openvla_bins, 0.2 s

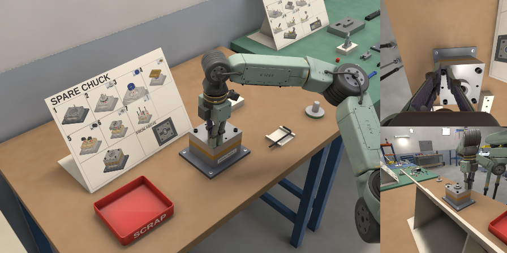R 69 38 1170, 1 78 63, -61 -49 62, 10. Base. Camera 880, -1 -78 -63

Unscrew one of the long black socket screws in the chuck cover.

128 128 128 128 93 101 1 128 128 128
